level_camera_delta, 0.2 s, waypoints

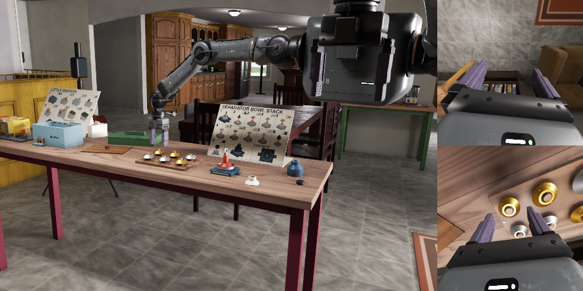R -279 411 1691, 0 100 0, 82 0 -57, 69. L 216 52 608, 0 100 0, 82 0 -57, 94. Base. Camera 487, 1 24 97, 100 -2 0

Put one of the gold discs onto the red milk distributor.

R498522502 L500500500 B500500500
